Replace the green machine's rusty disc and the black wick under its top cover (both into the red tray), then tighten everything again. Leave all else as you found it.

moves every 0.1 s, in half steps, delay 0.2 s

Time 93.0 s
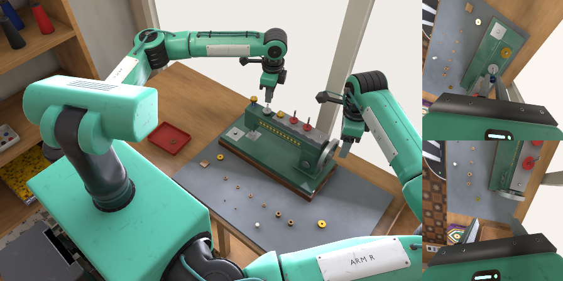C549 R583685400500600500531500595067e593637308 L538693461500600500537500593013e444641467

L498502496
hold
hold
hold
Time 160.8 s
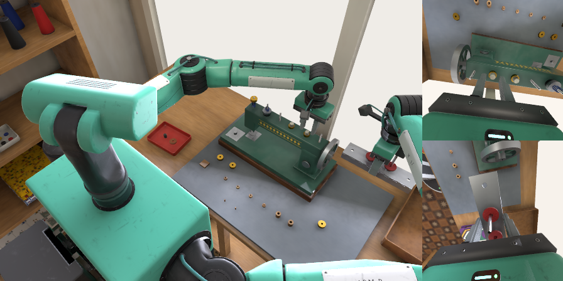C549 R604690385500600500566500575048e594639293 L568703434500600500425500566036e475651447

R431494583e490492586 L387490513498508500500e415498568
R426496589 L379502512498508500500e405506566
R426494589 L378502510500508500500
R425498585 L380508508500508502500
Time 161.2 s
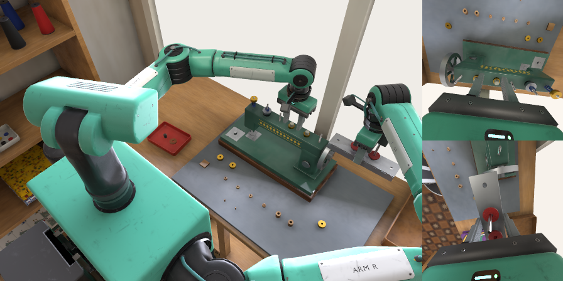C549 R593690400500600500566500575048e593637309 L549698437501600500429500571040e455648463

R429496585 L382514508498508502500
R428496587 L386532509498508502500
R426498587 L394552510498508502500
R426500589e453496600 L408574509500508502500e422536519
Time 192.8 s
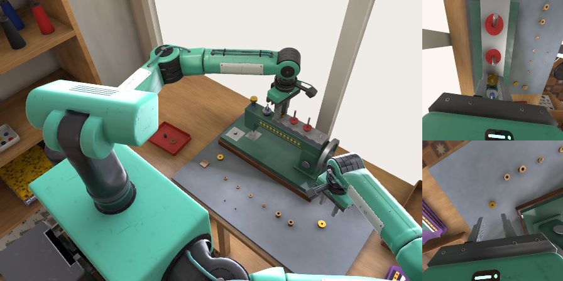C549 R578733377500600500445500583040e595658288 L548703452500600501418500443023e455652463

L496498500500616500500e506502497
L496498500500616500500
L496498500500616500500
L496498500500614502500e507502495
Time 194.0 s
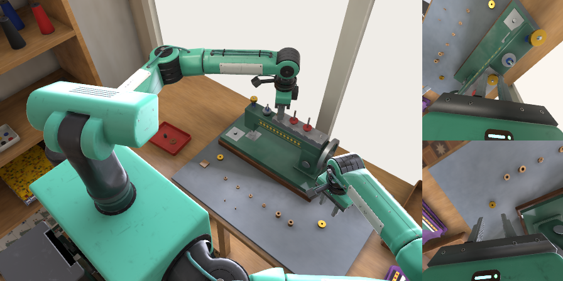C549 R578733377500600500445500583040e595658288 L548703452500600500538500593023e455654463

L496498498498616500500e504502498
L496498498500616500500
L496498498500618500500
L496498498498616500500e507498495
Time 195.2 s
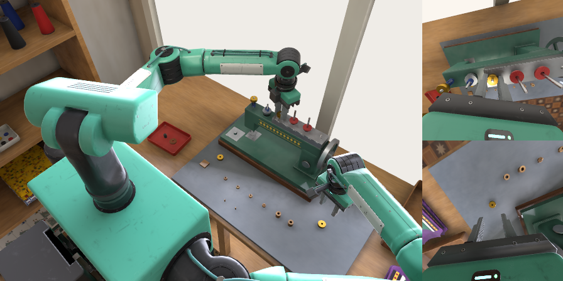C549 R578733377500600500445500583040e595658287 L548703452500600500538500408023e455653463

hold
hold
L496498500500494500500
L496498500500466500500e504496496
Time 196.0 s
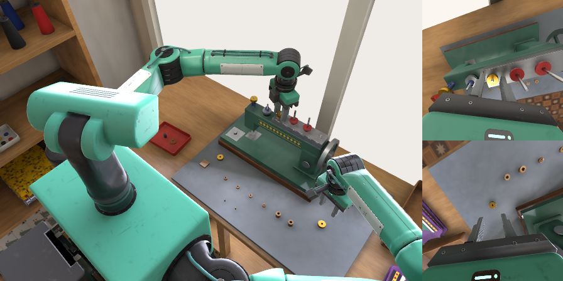C549 R578733377500600500445500583040e595660287 L548703452500600500545500411034e455653463

L498498498500384500500
L496498498500384498500e500500500
L496498498502384500500
L496498500502384500500
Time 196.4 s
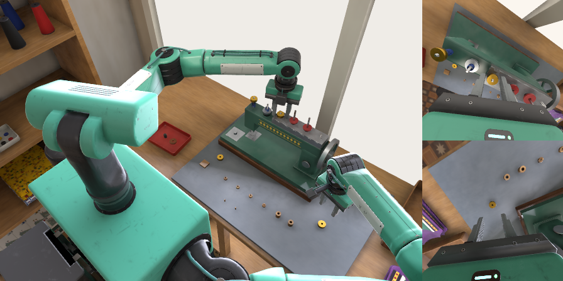C549 R578733377500600500445500583040e595659287 L548703452500600499596500472034e455654463

L498498498500384500500e505502495
Re500508502 L496498500500386500500
L496496500500384500500
L496496500502386500500
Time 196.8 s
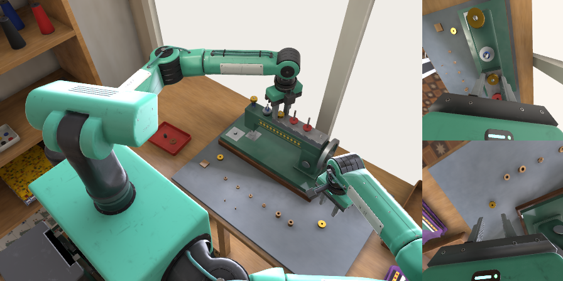C549 R578733377500600500445500583040e595659287 L548703452500600500586500552034e455654463

L496502498500386500500
L498498500500386500500
L498498500500384500500e502502498
L496498498502384500500
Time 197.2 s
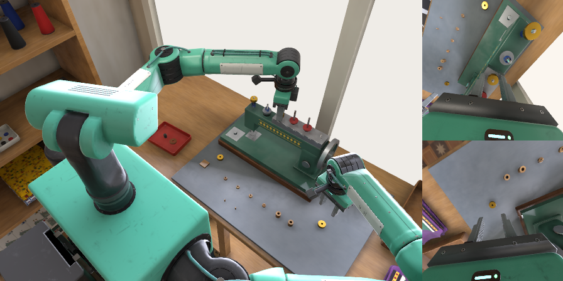C549 R578733377500600500445500583040e595659287 L548703452500600500521500598034e455653463

L496498498502384500500e502498498
L496498498500384500500
L498496500500382498500e506498497
L496498500502384500500
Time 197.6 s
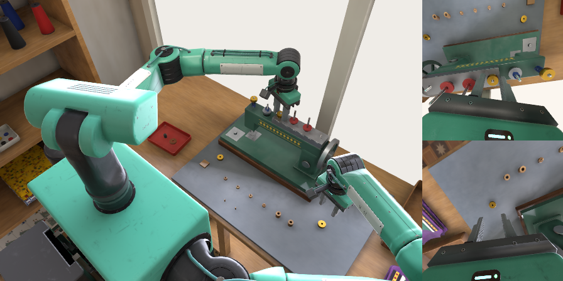C549 R578733377500600500445500583040e595659287 L548703452500600500442500582034e455653463

L496498500502386500500
L496498498500386500500e502500498
L496498498500384498500
L496498500502384500500
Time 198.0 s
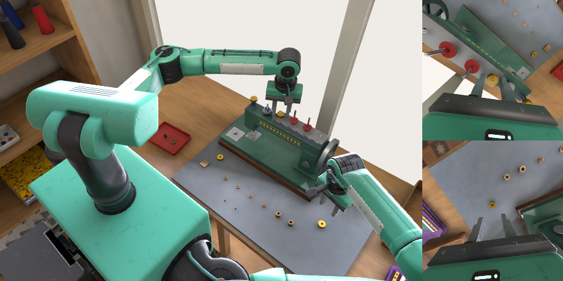C549 R578733377500600500445500583040e595659287 L548703452500600500401500513034e455653463

L496500500502388500500e504502498
L498500500500406500500
L498498500500428498500
L496500498500460500500
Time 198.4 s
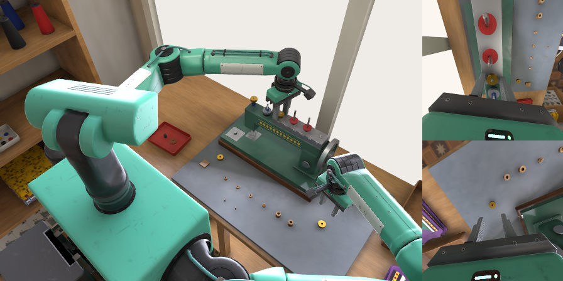C549 R578733377500600500445500583040e595659287 L548703452500600501422500437034e455653463

L496496498500486500500
hold
L496496500500500498466
hold
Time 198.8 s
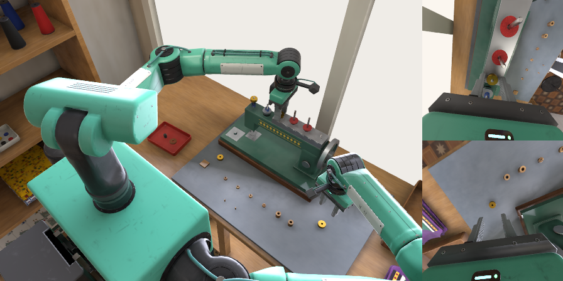C549 R578733377500600500445500583040e595658288 L548703452499600500440500420034e455653463

L496498500500500500500
hold
hold
hold
L496498498500532500500
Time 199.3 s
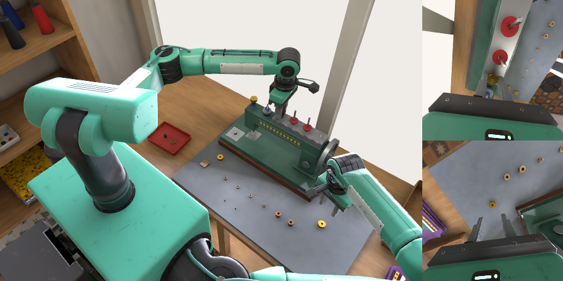C549 R578733377500600500445500583040e595658288 L548703452500600500440500420023e455653463

L496498498500568500500
L496498498500592500500
L496498498500602500500e504502498
L496498498500608500500
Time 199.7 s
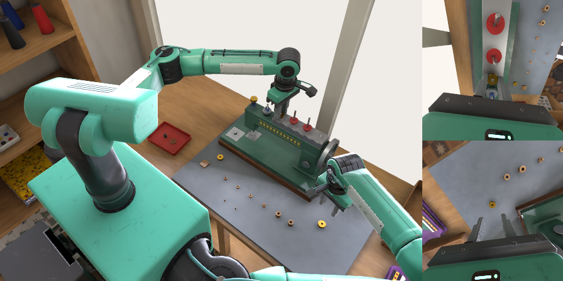C549 R578733377500600500445500583040e595658287 L548703452500600500419500442023e455653463

Re501500506 L496498498498610500500e506498497
L496498498498610500500
L496498498498610500500
L496498498500610500500e504500498
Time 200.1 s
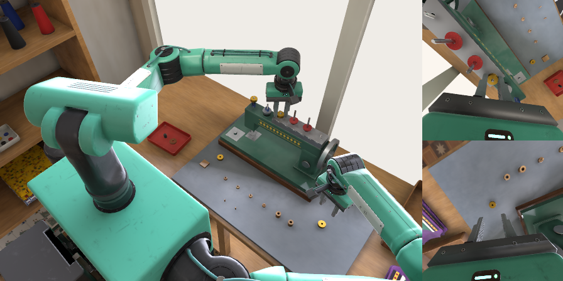C549 R578733377500600500445500583040e595658288 L548703452500600500403500524023e455653463

L496498498500610500500
L496498498500610500500
L496498498500610502500
L496498498498610502500e504498496
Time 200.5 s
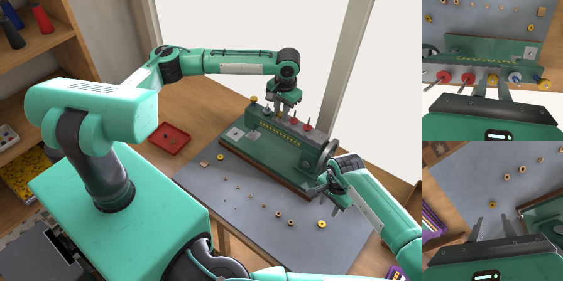C549 R578733377500600500445500583040e595658288 L548703452501600500440500580023e455653463

L496498498498610500500
L496498498500610500500
L496498498500610500500
L496498498498610500500e504502498
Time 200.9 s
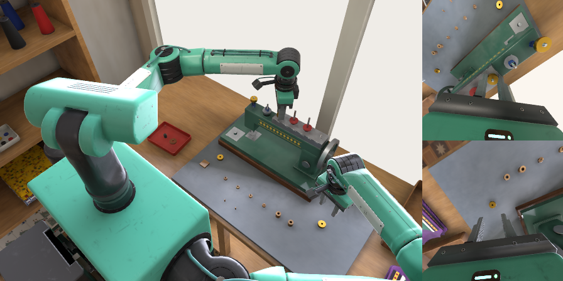C549 R578733377500600500445500583040e595658288 L548703452500600500513500599023e455653463

Re500502504 L496498498498610500500
L496498498498610500500e504500498
Re500510502 L496498498500610500500
L496498500500610500500e504500498
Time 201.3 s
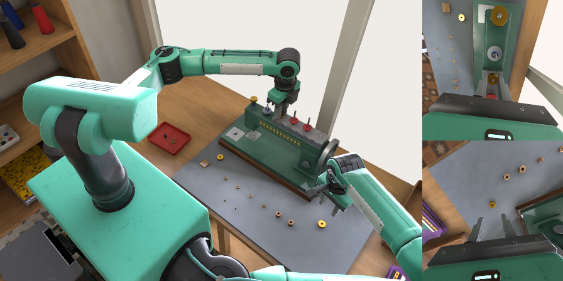C549 R578733377500600500445500583040e595658288 L548703452500600500585500552023e455654463

L496498500500610500500
Re501498506 L496498500498610500500e506498497
L496498500498608502500
L496498500500610500500
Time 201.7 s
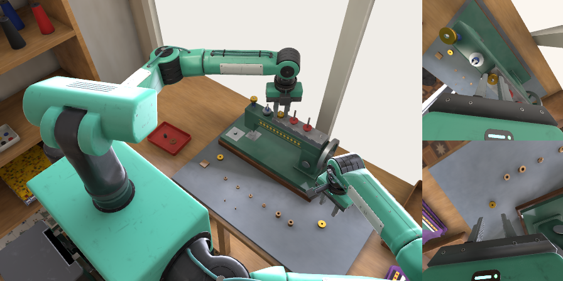C549 R578733377500600500445500583040e595658288 L548703452500600500599500486023e455654463

L496498500500606500500e504502498
L496498500500590500500
L496498498500570500500
L496498498500552500500
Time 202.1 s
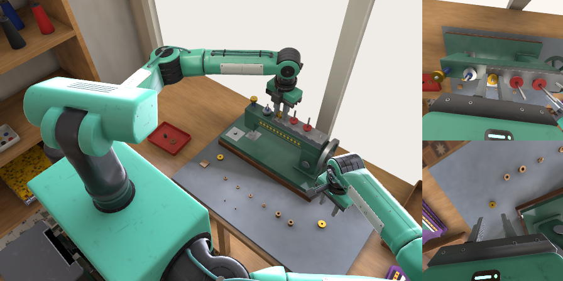C549 R578733377500600500445500583040e595658288 L548703452500600500563500422023e455654463

L496498498500538500500
L498498500500522500500
hold
hold
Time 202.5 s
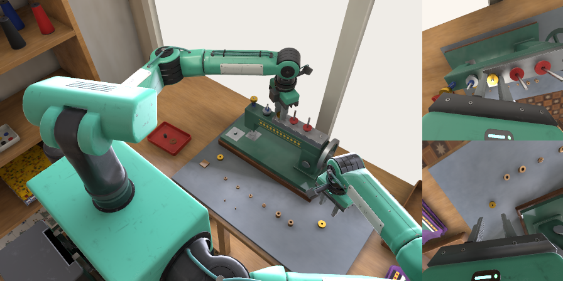C549 R578733377500600500445500583040e595658288 L548703452500600500534500406025e455654463

hold
hold
L496498498500502500515
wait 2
L496498500
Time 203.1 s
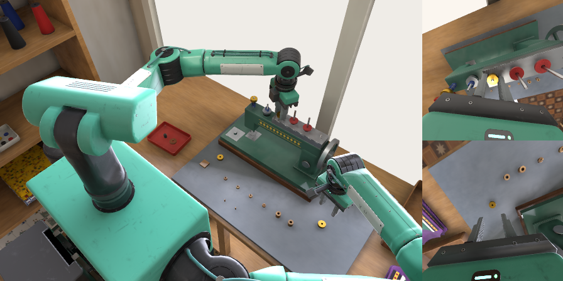C549 R578733377500600500445500583040e595658288 L548703452499600500533500406035e455654463

R496506500500494500500e501500506 L496498500500480498500e504496498
R498518500500484500500e500514504 L498498500500448498500
R498538500500478500500 L498498500500418500500
R500560498500476500500 L498498500500398500500
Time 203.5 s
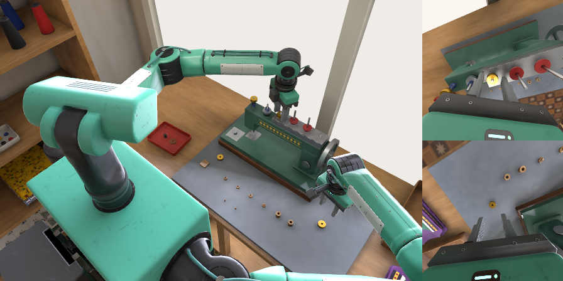C549 R578734377500600500444500583040e595657288 L548703452500600500537500407040e455653463

R498568498500476500500 L496498498502388500500e506498497
R498560498500476500500 L496498498502386500500
R498540498500480500500 L496498498500396500500
R498516500 L496498500500416500500
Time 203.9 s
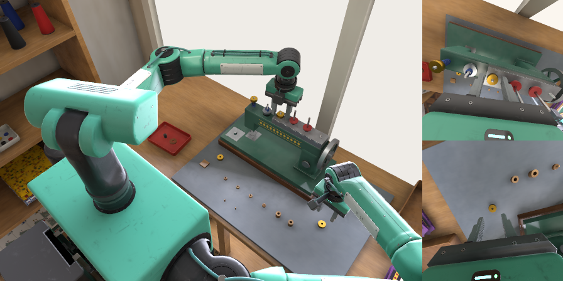C549 R578745377500600500431500572040e595663289 L548703452500600500587500451040e455653463

L496494500500446500500
L496488500500474500500
L496482498e504488498
L498472498e507482495
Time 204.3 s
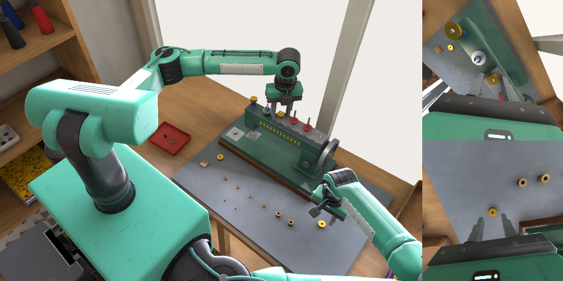C549 R578750377499600500425500566040e595666290 L548703452500600500600500510040e455654463

L488460499500492500500e498478500
L468448500500478500500
L440450501500466500500
L407482497500464500500
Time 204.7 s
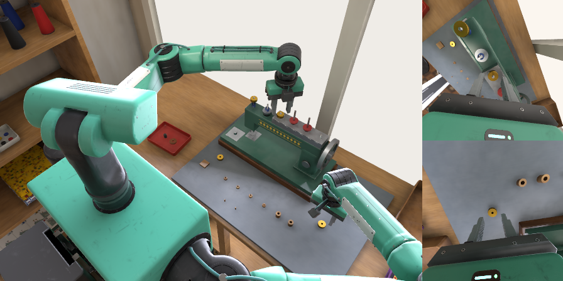C549 R578751376499600500425500566040e595666290 L547698452499600500599501515040e455651463

L389508497500462500500
L383518498500462500500e396514540
L385522497500462500500e403510532
L387528497500462500500
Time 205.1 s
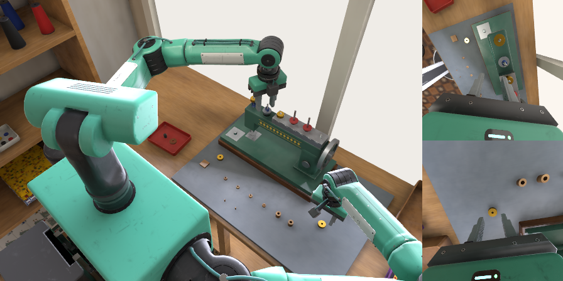C549 R578750377499600500425500566040e595665290 L531693452500600500592500540040e440649470

L393544496498462500500
L403560497498462502500
L417578498498462502500
L435592498500460502500
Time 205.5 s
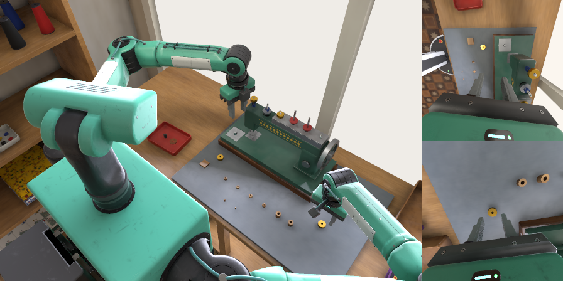C549 R578750377499600500425500566040e595665290 L508699452501600500578499563040e418652476

L455602497500462500500e460542501
L473608497500462500500
L488610497500462500500
L496610498500462500500
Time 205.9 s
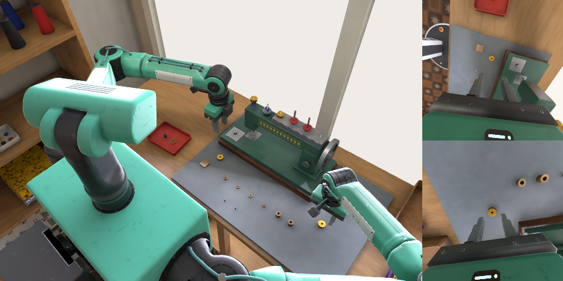C549 R578750377500600500425500566040e595666290 L495718452500600500557500582040e405661477

L496606498500462500500
L496592498500462500500
R498502498 L498568498500470500500
R498512498 L500542498e509516495
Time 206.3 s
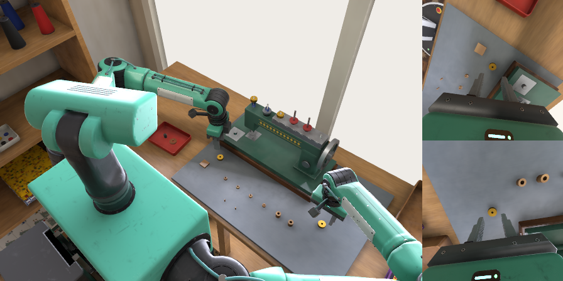C549 R578750377500600500425500566040e595666290 L493741452500600500532500595040e404672476

R500514498 L500520498
R500508498
R498504498 L496502498
hold
